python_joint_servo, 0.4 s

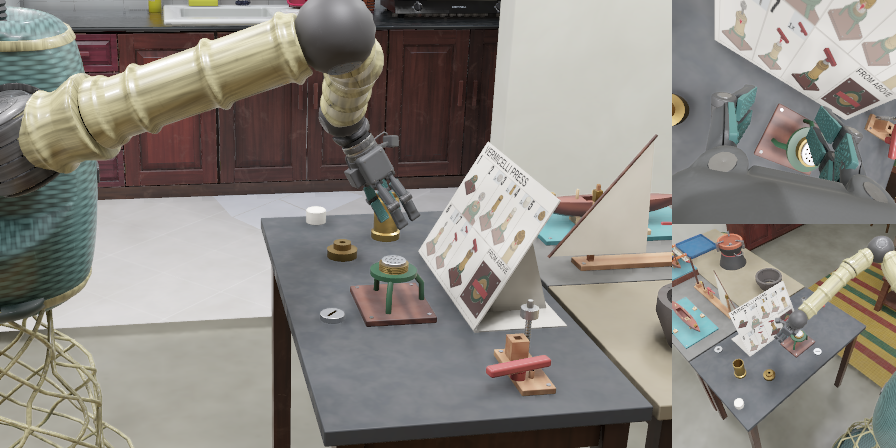R joints 116 27 55 112 72 65 83, 766 -56 155, 48 -12 -87, 6 -98 17, 76. Torso joints 597. Camera 79 -1743 791, 30 89 -34, 95 -31 2
arm.servo_j([2.027, 0.469, 0.960, 1.962, 1.260, 1.135, 1.457])
arm.gripper.move(0.076)
torso.move(0.597)

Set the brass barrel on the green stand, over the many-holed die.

arm.servo_j([1.983, 0.333, 1.023, 1.768, 1.493, 1.123, 1.047])
